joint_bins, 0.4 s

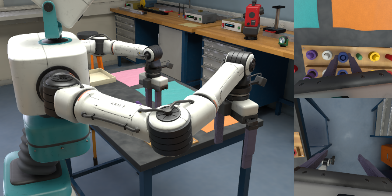R joints 86 58 -73 92 -92 104 -147, 485 -355 115, 0 0 -100, 0 -100 0, 128. L joints 78 41 -82 102 -99 92 82, 457 175 11, 0 0 -100, 36 -93 0, 40. Torso joints 353. Base. Camera -26 -1048 628, 32 86 -39, 93 -35 -2

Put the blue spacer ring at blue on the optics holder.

128 128 128 128 128 128 128 255 125 128 126 127 125 125 127 68 128 128 128 128
